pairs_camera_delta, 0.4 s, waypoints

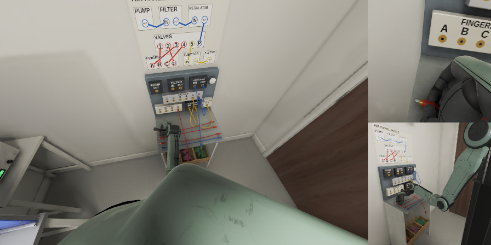R -179 69 991, -45 54 71, 5 -79 62, 0, tips 23 42 128, 25 66 130, 8 52 86, -13 49 76. Base. Head -65 52. Camera 1625, 0 -62 -79

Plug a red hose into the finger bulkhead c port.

position x=+0 y=-23 z=-29 rotation rx=+0.0 ry=-0.1 rz=-0.1 thumb thumb_x=+0 thumb_y=+8 thumb_z=-3 index index_x=+1 index_y=-7 index_z=-3 middle middle_x=+0 middle_y=+0 middle_z=-7 ring ring_x=+0 ring_y=+1 ring_z=-5 | base forward=+0 left=+0 turn_left=+0.0 | head pan=+0.1 tilt=+0.0
